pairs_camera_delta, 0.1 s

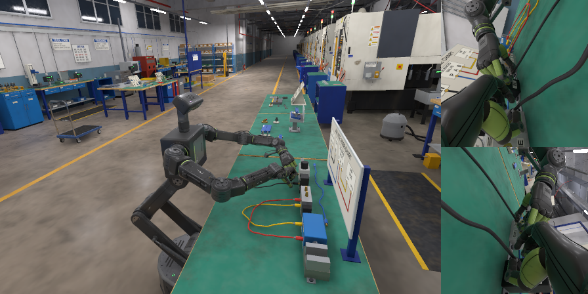R 396 200 1391, 62 71 35, 22 -57 79, 9, tips 17 29 106, 18 64 108, 6 43 74, -10 41 66, -22 39 59. L 422 165 1477, 52 86 -3, 26 -12 96, 7, tips 18 -31 107, 18 -63 108, 6 -43 69, -10 -41 60, -22 -40 54. Base. Camera 743, -5 -93 -36

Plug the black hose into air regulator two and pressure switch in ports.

R: position x=+0 y=+0 z=+0 rotation rx=+0.0 ry=+0.0 rz=+0.1 grip=-2 thumb thumb_x=+0 thumb_y=+3 thumb_z=-1 index index_x=+0 index_y=+0 index_z=+0 middle middle_x=+0 middle_y=+0 middle_z=+0 ring ring_x=+0 ring_y=+0 ring_z=+0 little little_x=+0 little_y=+0 little_z=+0 | L: position x=-1 y=+0 z=+0 rotation rx=+0.0 ry=+0.1 rz=+0.0 grip=+1 thumb thumb_x=+1 thumb_y=+0 thumb_z=+0 index index_x=+0 index_y=+0 index_z=+0 middle middle_x=+0 middle_y=+0 middle_z=+4 ring ring_x=+0 ring_y=+0 ring_z=+3 little little_x=+1 little_y=+1 little_z=+3 | base forward=+0 left=+0 turn_left=+0.0
